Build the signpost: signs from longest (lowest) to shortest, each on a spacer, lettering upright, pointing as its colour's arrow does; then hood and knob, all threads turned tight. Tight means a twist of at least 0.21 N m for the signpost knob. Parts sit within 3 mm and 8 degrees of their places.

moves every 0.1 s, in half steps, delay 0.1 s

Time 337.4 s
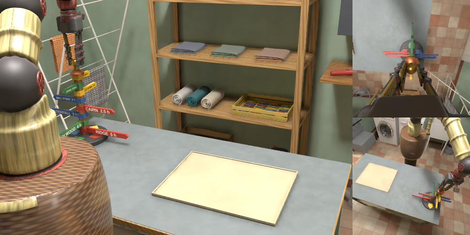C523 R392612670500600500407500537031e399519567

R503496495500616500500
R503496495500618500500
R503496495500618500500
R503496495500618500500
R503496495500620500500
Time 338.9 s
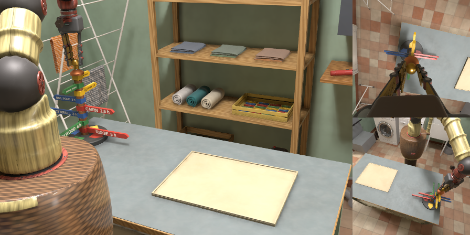C523 R392612671500600500594500466031e399519567

R501496494498618499500
R501496494500618500500
R501496494500618500500
R501496494500618500500
R500496496500618500500
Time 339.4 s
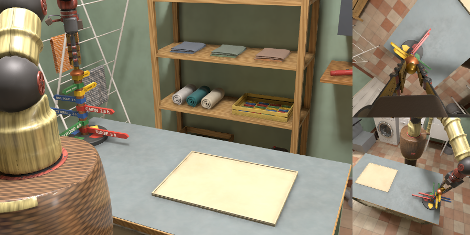C523 R392612671500600500518500402031e399519567

R500496496500618500500
R500496496500618500500
R500496496500618500500
R500496496500610500500
R500496496500572500500
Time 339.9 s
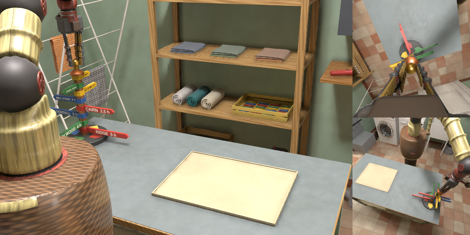C523 R392613670500600500424500435030e399519567

hold
hold
hold
R502496497500500500512
hold
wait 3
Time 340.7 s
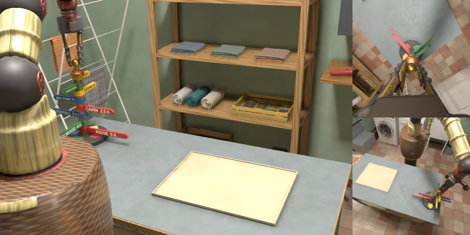C523 R392613670500600500412500453031e399519567

hold
hold
hold
R503496495500476500500
R502496497500430500500
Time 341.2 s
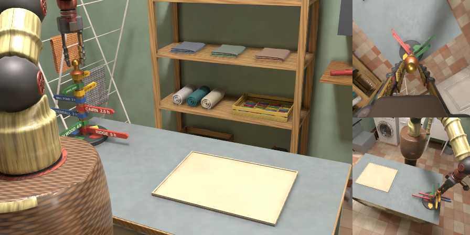C523 R392613671500600500412500453043e399519567

R502496497500396500500
R502496497499384502500
R503496495499382502500
R503496495502382501500
R502496497502382501500
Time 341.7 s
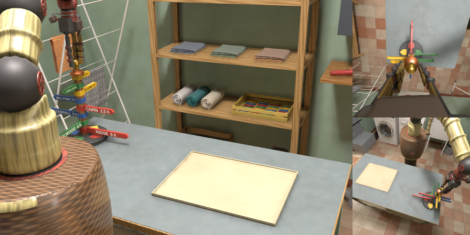C523 R392612671500600500476500403043e399519567

R500496496500382500500
R502496497500382500500
R502496497500382500500
R502496497500382500500
R502496497500382500500
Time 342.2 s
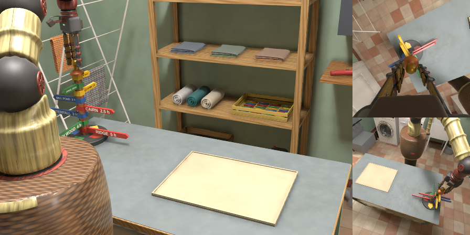C523 R392613671500600500572500430043e399519567

R502496497500382500500
R502496497500382500500
R502496497500382500500
R503496495500384500500
R503496495500384500500
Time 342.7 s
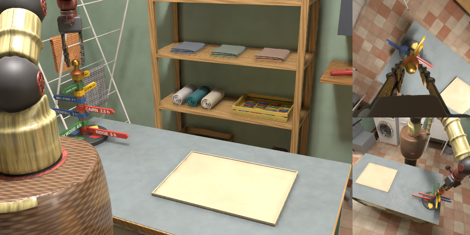C523 R392613671500600500596500527043e399519567

R502496497500382500500
R502496497500382500500
R500496496500382500500
R500496496500382500500
R502496497499382502500
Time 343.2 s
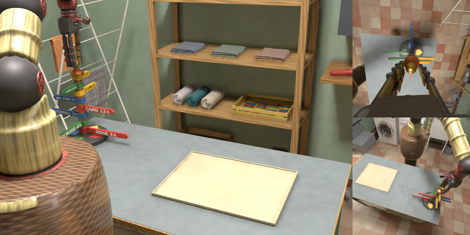C523 R392613671500600500525500597043e399519567

R502496497499382502500
R502496497500382500500
R503496495502382501500
R501496494502382501500
R503496495500408500500
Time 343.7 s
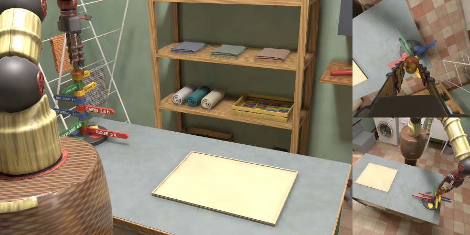C523 R392612671500600500429500570043e399519567

R502496497500452500500
hold
hold
R502496497500500500484
hold
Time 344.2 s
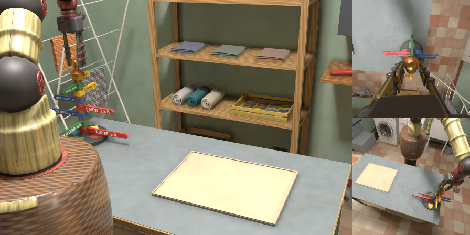C523 R392612671500600500406500535043e399519567

hold
hold
hold
hold
hold
hold
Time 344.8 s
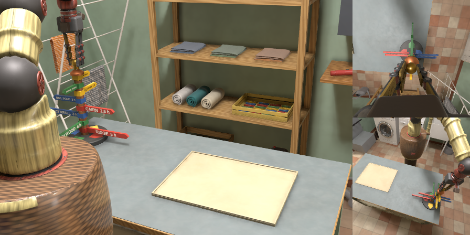C523 R392612671500600500406500535031e399519567

R503496495500500500495
hold
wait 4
R503496495500548500500
R503496495500594500500
R503496495500616500500
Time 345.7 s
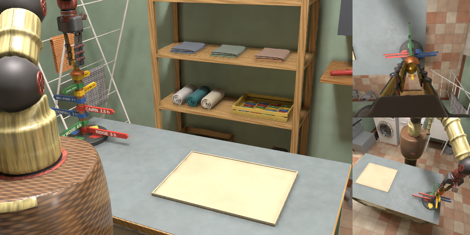C523 R392612671500600500416500554030e399519567

R503496495500618500500
R503496495500620500500
R503496495500620500500
R503496495500618500500
R503496495500618500500
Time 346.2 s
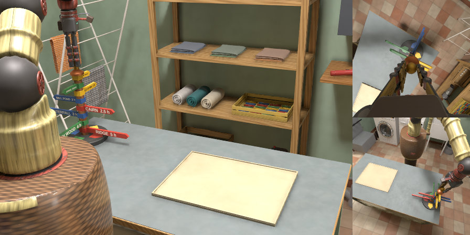C523 R392613671500600500503500600030e399519567

R503496495500620500500
R503496495500620500500
R502496497498618499500
R502496497498618499500
R502496497500620500500
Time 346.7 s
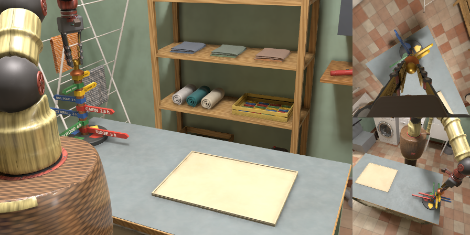C523 R392613671500600500588500548030e399519567

R503496495501618498500
R502496497501618498500
R502496497500618500500
R502496497500618500500
R502496497501618498500
